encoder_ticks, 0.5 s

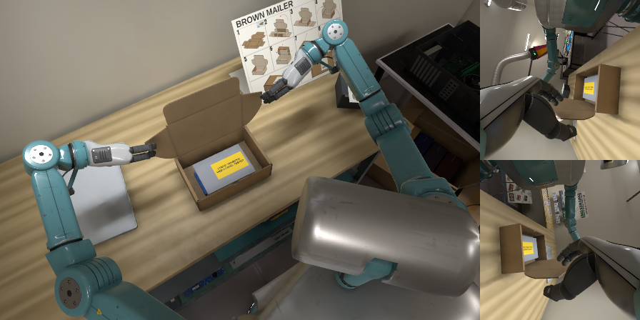R joints 78 33 -27 62 109 -97 -103, 613 -206 206, 39 53 -76, -52 80 29, 58, tips 15 10 124, 21 84 125, 4 83 125. L joints 88 34 -47 52 123 -94 -112, 625 197 206, 36 -55 -75, 57 77 -29, 58, tips 15 -10 125, 21 -83 126, 4 -83 125. Torso joints 208. Base. Camera 119 184 913, 43 -24 -87, -51 -86 -1
2940,2419,1739,2751,3285,939,872,58,15,10,124,21,84,125,4,83,125,3051,2440,1510,2644,3445,982,771,58,15,-10,125,21,-83,126,4,-83,125,208,0,0,2048

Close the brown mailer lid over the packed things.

2945,2353,1718,2775,3255,992,897,59,15,10,124,21,84,125,4,83,125,3055,2390,1479,2688,3439,1053,799,58,15,-10,125,21,-84,126,4,-84,125,208,0,0,2048
